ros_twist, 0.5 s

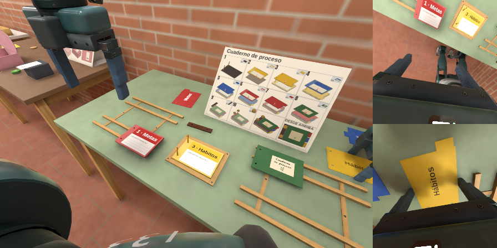R 602 -391 12, 0 0 -100, -99 16 0, 109. L 304 284 322, 0 0 -100, 0 -100 0, 110. Base. Head 21 41. Camera 108 30 467, 70 26 -66, 35 -94 0

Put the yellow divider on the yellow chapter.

right_twist: {linear: {x: -0.001, y: 0.001, z: 0.076}, angular: {x: 0.00, y: 0.00, z: 0.00}}
right_gripper: {position: 0.103}
left_twist: {linear: {x: 0.000, y: 0.000, z: 0.000}, angular: {x: 0.00, y: 0.00, z: 0.00}}
left_gripper: {position: 0.110}
cmd_vel: {linear: {x: 0.000, y: 0.000}, angular: {z: 0.000}}
head: {pan: 0.00, tilt: 0.00}
